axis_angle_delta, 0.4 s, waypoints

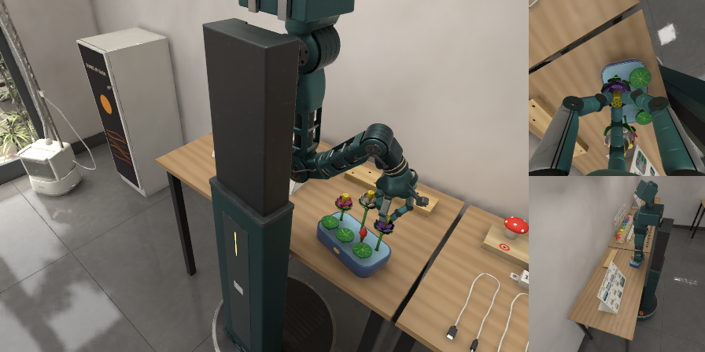R 148 -268 189, -2 -3 -100, -65 76 -1, 12, tips 0 -15 151, 13 8 151, -11 6 151. Base. Camera -563 -556 845, 53 59 -61, 75 -66 1

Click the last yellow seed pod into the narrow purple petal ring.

position: 0.0 0.1 -0.1; rotation: 0.99 -0.09 -0.05 0.2; gripper: 0.0; thumb: 0.0 1.9 -1.0; index: -2.4 -1.3 -1.6; middle: 2.4 -1.3 -1.7
